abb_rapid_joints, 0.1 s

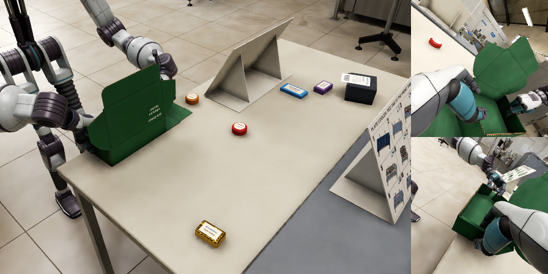R joints 42 35 -44 87 79 -74 -62, 617 -132 840, 1 -1 -100, -3 100 -1, 2, tips 23 42 152, 25 72 153, 9 56 74. L joints 7 21 -6 95 89 -44 11, 603 118 875, 4 -97 -25, -100 -6 5, 25, tips 22 -27 153, 22 -90 155, 9 -54 93. Torso joints 569. Base. Camera 1503 -544 1618, -52 57 -63, 74 67 0
T_ROB_R: MoveAbsJ [41.7,34.8,-44.3,87.2,79.3,-74.4,-62.4], vmax, fine, tool0;
T_ROB_R: g_MoveTo 2.1;
T_ROB_R: Set_thumb [23.5,41.9,152.0];
T_ROB_R: Set_index [25.4,72.2,152.9];
T_ROB_R: Set_middle [8.8,56.4,74.2];
T_ROB_L: MoveAbsJ [6.5,20.6,-6.2,94.8,88.9,-44.2,10.9], vmax, fine, tool0;
T_ROB_L: g_MoveTo 25.0;
T_ROB_L: Set_thumb [21.9,-26.7,152.8];
T_ROB_L: Set_index [21.8,-90.1,155.1];
T_ROB_L: Set_middle [8.6,-54.0,92.8];
Set_torso [569.2];
Set_base [0.0,0.0,0.0];

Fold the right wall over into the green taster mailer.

T_ROB_R: MoveAbsJ [41.6,34.7,-44.2,86.4,79.6,-74.3,-63.2], vmax, fine, tool0;
T_ROB_R: g_MoveTo 0.0;
T_ROB_R: Set_thumb [23.5,43.4,151.7];
T_ROB_R: Set_index [25.4,72.2,153.0];
T_ROB_R: Set_middle [8.9,55.0,81.1];
T_ROB_L: MoveAbsJ [6.8,20.3,-6.1,94.6,89.2,-44.2,10.5], vmax, fine, tool0;
T_ROB_L: g_MoveTo 28.5;
T_ROB_L: Set_thumb [16.8,-24.4,152.8];
T_ROB_L: Set_index [19.8,-91.0,154.2];
T_ROB_L: Set_middle [8.6,-54.9,92.7];
Set_torso [567.5];
